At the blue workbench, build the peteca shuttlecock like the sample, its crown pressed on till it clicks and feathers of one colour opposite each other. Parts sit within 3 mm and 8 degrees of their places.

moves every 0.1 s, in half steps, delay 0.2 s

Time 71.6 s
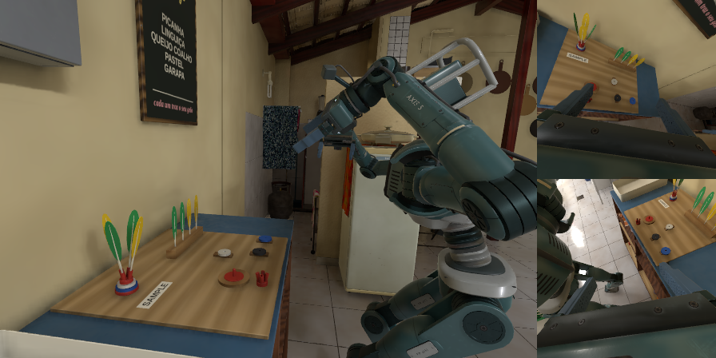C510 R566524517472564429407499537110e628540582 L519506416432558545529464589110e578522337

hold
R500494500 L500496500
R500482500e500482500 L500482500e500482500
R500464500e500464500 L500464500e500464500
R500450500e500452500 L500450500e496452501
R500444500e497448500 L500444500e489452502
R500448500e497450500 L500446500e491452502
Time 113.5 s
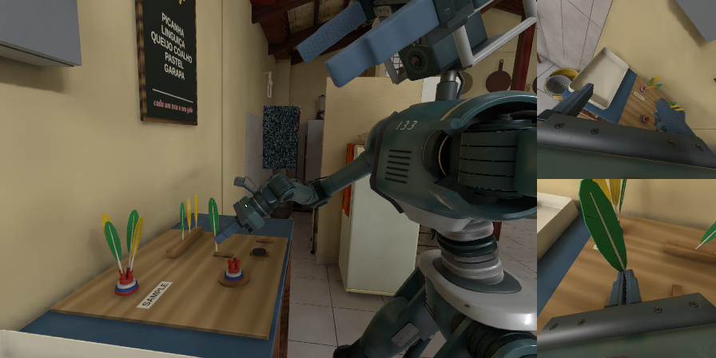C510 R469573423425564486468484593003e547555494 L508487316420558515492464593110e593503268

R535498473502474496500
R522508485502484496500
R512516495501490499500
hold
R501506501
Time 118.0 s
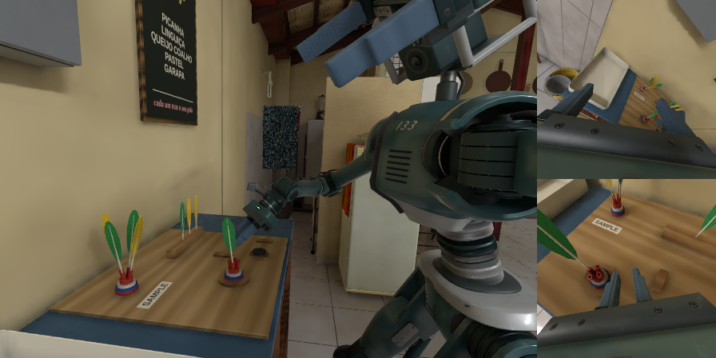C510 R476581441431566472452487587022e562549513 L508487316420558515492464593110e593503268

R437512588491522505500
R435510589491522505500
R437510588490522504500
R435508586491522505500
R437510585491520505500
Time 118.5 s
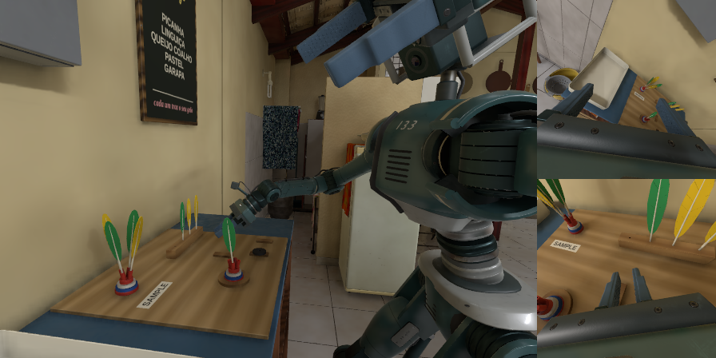C510 R458584466423561481472494596022e564547516 L508487316420558515492464593110e594503268

R441512578493518504500
R446512566493516504500
R456514540494510503500
R468512521499506501500
R483508508
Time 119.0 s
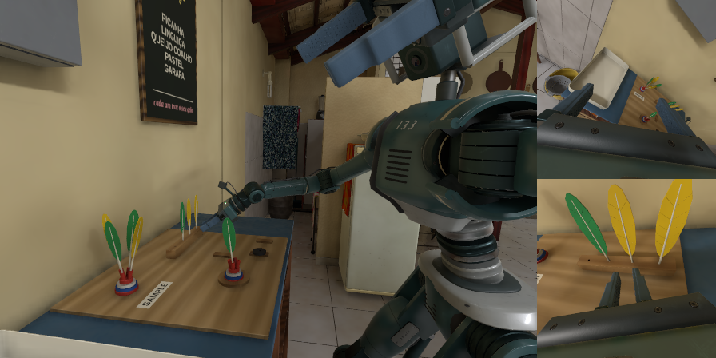C510 R444588485419558489487500599022e559547513 L508487316420558515492464593110e593503268

hold
hold
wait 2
R490504498500500500495
R480508496
R476510495
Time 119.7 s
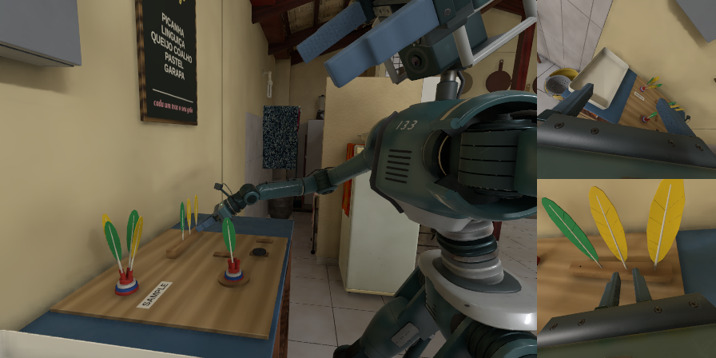C510 R441589486419557490488500599022e556547511 L508487316420558515492464593110e593503268

R478508496e478490491
R480506496e478486493
R486506499e485488495
R492504500
hold
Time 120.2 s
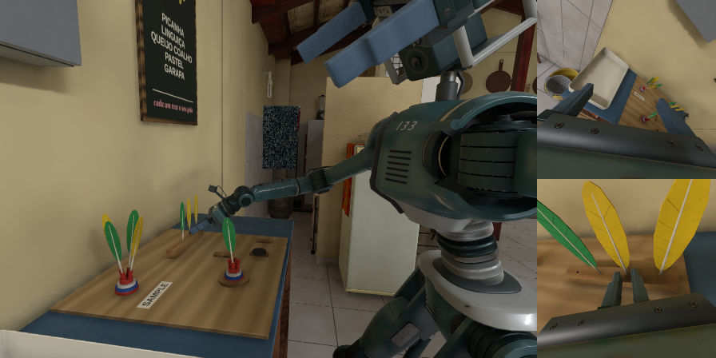C510 R436591485419557490488500599017e551545508 L508487316420558515492464593110e593503268

hold
R501502499500500500495
hold
hold
hold
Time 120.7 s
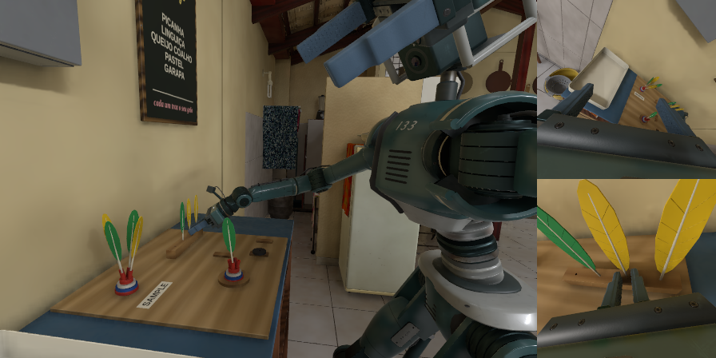C510 R435591484419557490488500599017e551545508 L508487316420558515492464593110e593503268

hold
R500500500500500500497
hold
R500500500500500500497
hold
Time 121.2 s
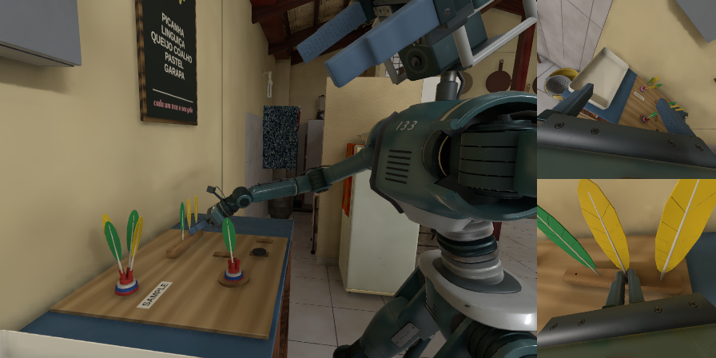C510 R435591484419557490488500599008e551545508 L508487316420558515492464593110e593503268

hold
R500500500500500500497
hold
hold
hold
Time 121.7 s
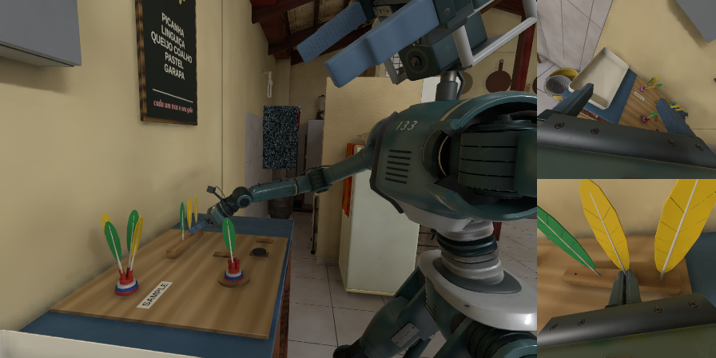C510 R435591485419557490488500599002e551545508 L508487316420558515492464593110e593503268

hold
hold
R500484500
R501466499
R503450497500500500505
R508448490
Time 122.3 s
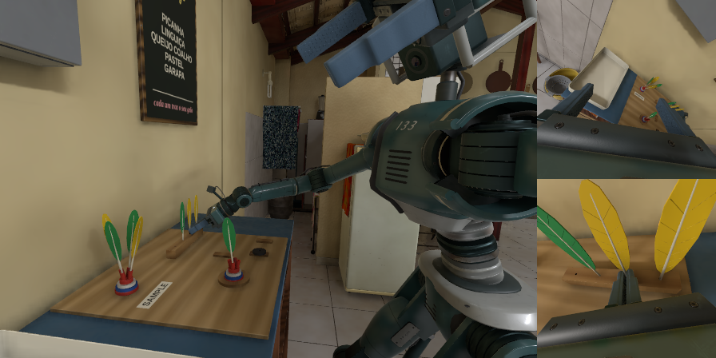C510 R435591485419557490488500599003e551544508 L508487316420558515492464593110e593503268

R523460471499498496500
R540478455499498493500
R558488439498500491500
R567488425498500491500
R570488417499500490500
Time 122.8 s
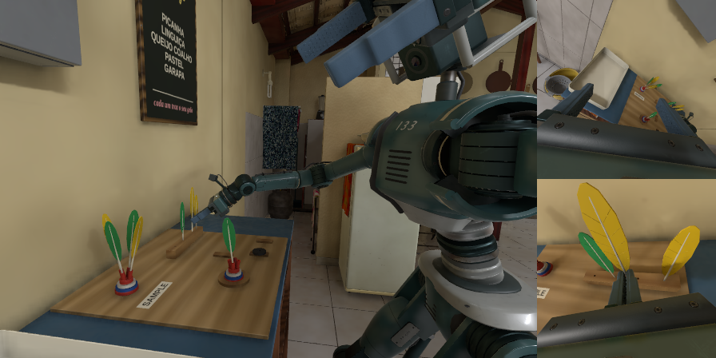C510 R441580478421560489487501599003e554542513 L508487316420558515492464593110e593503268

R569488415498498489500
R563488412498498489500
R559488408498500489500
R552490403498500489500
R548488402498498489500
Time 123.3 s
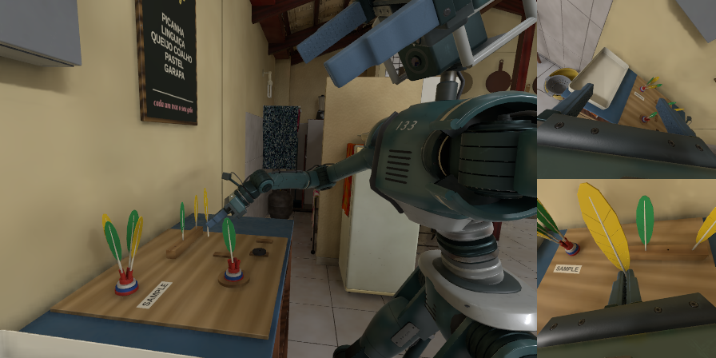C510 R458576456426566488487504599003e554544511 L508487316420558515492464593110e593503268

R545488402499498490500e464520452
R543488401499500490500
R536490412498500491500
R529494430499500493500
R520506457499498496500
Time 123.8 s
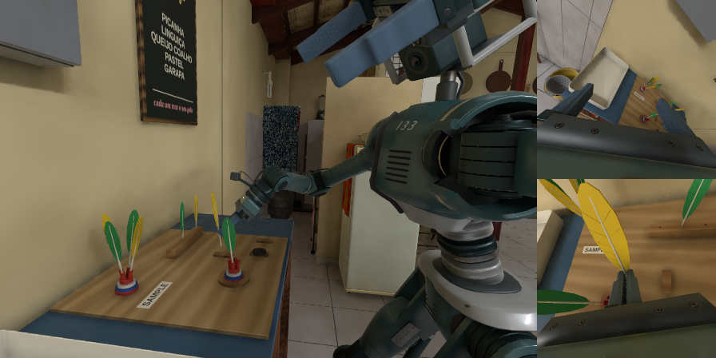C510 R470573433432572487487506599003e547548502 L508487316420558515491464593110e593503268

R512514478
R506514492499500499500
hold
hold
hold
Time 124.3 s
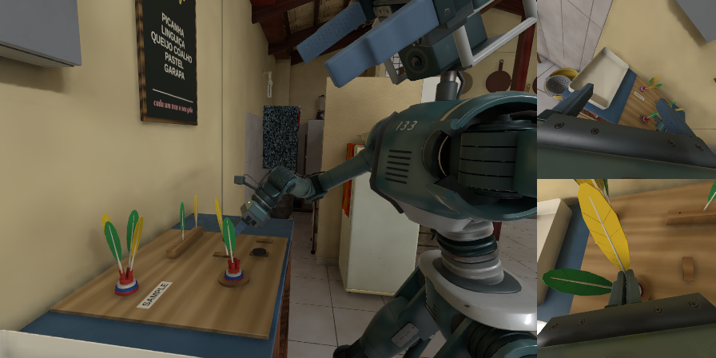C510 R474574423435574486487508599003e543550495 L508487316420558515492464593110e593503268

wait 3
R503504503
R504510504
R504512502
R503512500
R504514499
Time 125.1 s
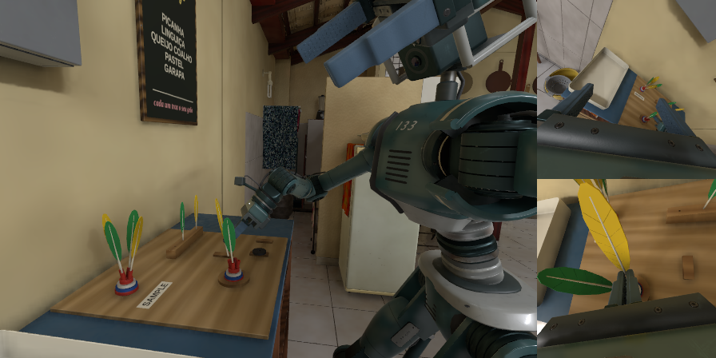C510 R475575423435574486488508599003e544550496 L508487316420558515492464593110e593503268

R503514500
R501508499
hold
hold
R500500500
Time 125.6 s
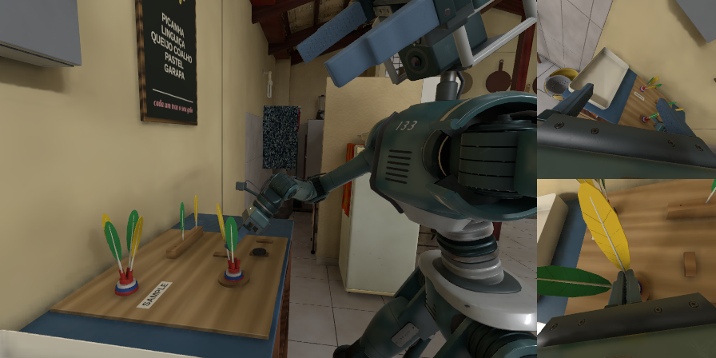C510 R476578423435575486488508599003e545552496 L508487316420558515492464593110e593503268

R500502500
R501508499501498499500
R503514500502498496500
R501514499503498494500
R501512499
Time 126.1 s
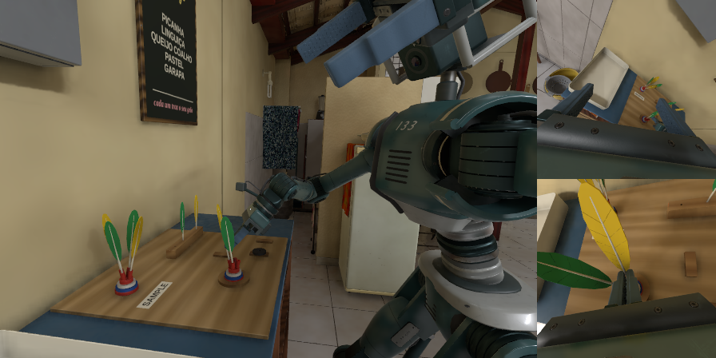C510 R476579423435575486487508599003e545552496 L508487316420558515492464593110e593503268

R500508500
hold
hold
R500500500
R500500500500500497511
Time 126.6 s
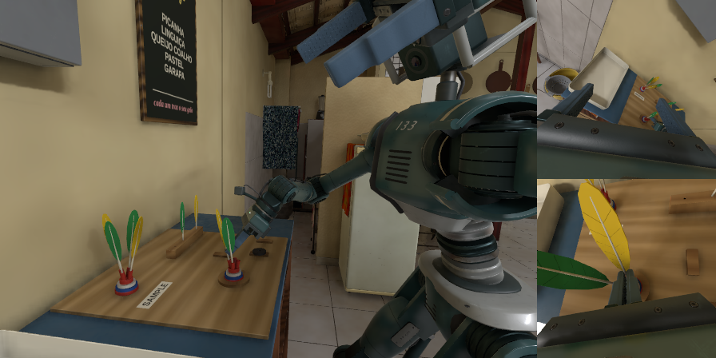C510 R476582423437576486486507599003e545552495 L508487316420558515492464593110e593503268

hold
R500500500500500500500
hold
hold
hold
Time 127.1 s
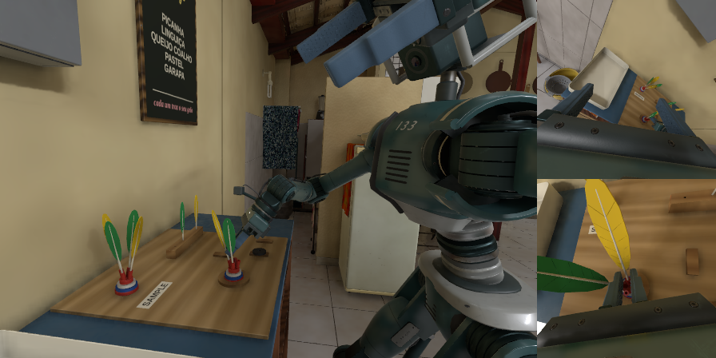C510 R476582423438577486486507599014e545552495 L508487316420558515492464593110e593503268

R517494504
R534488507
R545486513500502500500
R543488523500506500508
R517494542501514501500
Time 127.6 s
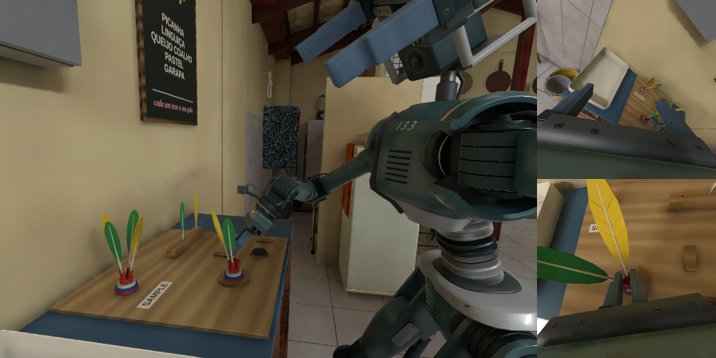C510 R481580424438577486486507599014e547552498 L508487316420558515492464593110e593503268

R484502563504522502500
R460510580504532502500
R448512591503536503500
R439512591503538503500
R433512583504538502500
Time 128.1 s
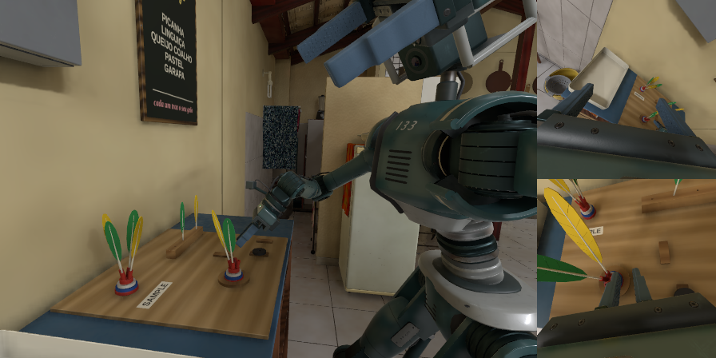C510 R481580436435576498502505600022e550551502 L508487316420558515492464593110e593503268

R422512572504538502500
R416512563504538504500
R408512554504538504500
R403510545504538504500
R406510537504534502500
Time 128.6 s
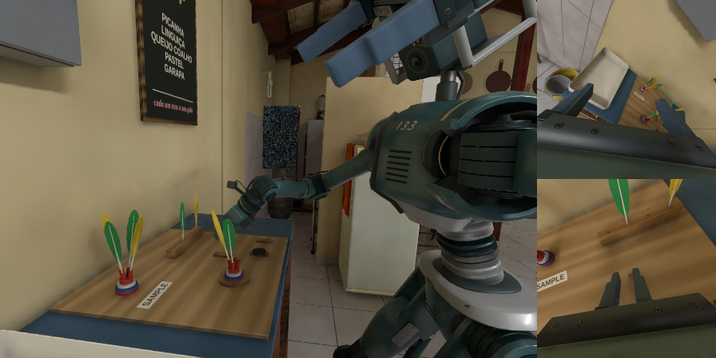C510 R462583457437575522535502594022e546550500 L508487316420558515491464593110e593503268

R417512530503528503500
R435512521503518503500
R456514511501508501500
R477508502
hold
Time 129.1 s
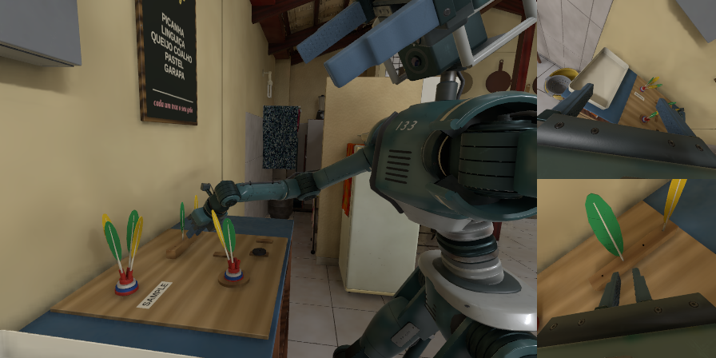C510 R441587467444572541559500581022e534546484 L508487316420558515491464593110e593503268

hold
hold
R500502500
hold
hold
